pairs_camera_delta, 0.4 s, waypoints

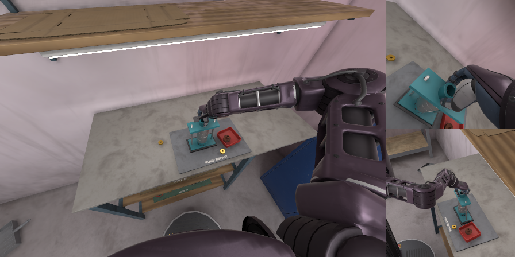R 46 -31 580, 0 62 78, -28 -75 59, 28, tips 13 18 104, 21 58 105, 5 59 105, -8 36 47, -19 35 43. Base. Head -7 52. Camera 1525, 0 -62 -78

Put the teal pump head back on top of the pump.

position x=+0 y=+1 z=+0 grip=+3 thumb thumb_x=+0 thumb_y=-2 thumb_z=+0 index index_x=+0 index_y=+2 index_z=+0 middle middle_x=+0 middle_y=+2 middle_z=+0 ring ring_x=+0 ring_y=-1 ring_z=+1 little little_x=+0 little_y=+0 little_z=+0 | base forward=+0 left=+0 turn_left=+0.0
